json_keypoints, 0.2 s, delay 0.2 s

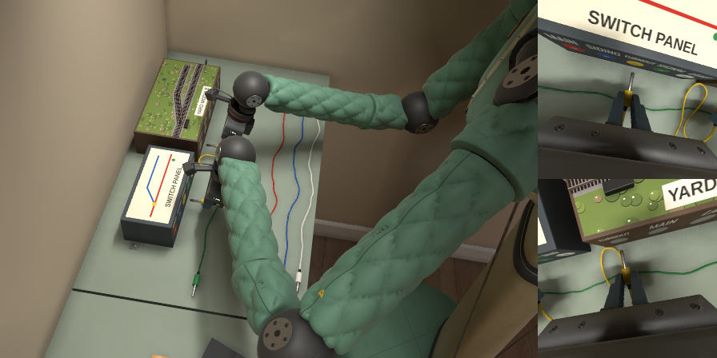R 709 135 49, 24 15 -96, 33 -94 -6, 13. L 648 316 49, 30 4 -95, 33 -94 7, 13. Camera 211 1047 1174, 23 -60 -77, -89 -46 8
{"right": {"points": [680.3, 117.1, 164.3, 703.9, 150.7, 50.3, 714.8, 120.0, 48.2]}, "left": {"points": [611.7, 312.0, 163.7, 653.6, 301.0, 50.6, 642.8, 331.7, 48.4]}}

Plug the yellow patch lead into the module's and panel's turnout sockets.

{"right": {"points": [682.6, 117.7, 164.3, 708.3, 145.3, 50.0, 715.0, 126.5, 48.7]}, "left": {"points": [612.9, 312.6, 164.0, 652.6, 307.7, 50.4, 645.9, 326.5, 49.0]}}
